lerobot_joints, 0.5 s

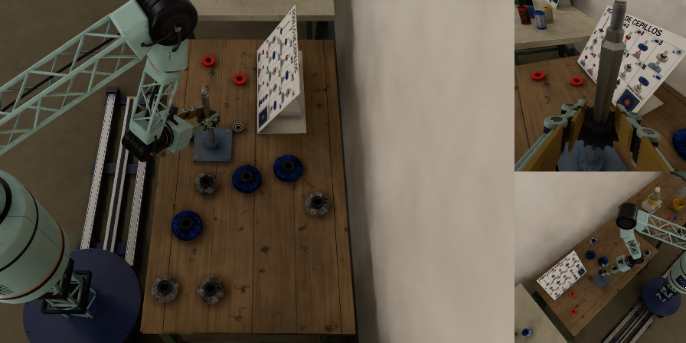R joints 59 70 136 -19 -80 -10, 501 -558 218, 68 -48 -56, -58 -81 0, 47. Torso joints 341. Base. Camera -522 -760 1712, 47 1 -88, 1 -100 -1
{"j1.pos": 58.5, "j2.pos": 70.0, "j3.pos": 135.6, "j4.pos": -19.4, "j5.pos": -80.1, "j6.pos": -9.7, "grip.pos": 27, "t1.pos": 341.0, "forward.pos": 0.0, "left.pos": 0.0, "turn_left.pos": 0.0}

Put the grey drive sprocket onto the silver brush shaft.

{"j1.pos": 58.4, "j2.pos": 78.3, "j3.pos": 129.8, "j4.pos": -18.8, "j5.pos": -82.1, "j6.pos": -10.6, "grip.pos": 21, "t1.pos": 341.1, "forward.pos": 0.0, "left.pos": 0.0, "turn_left.pos": 0.0}
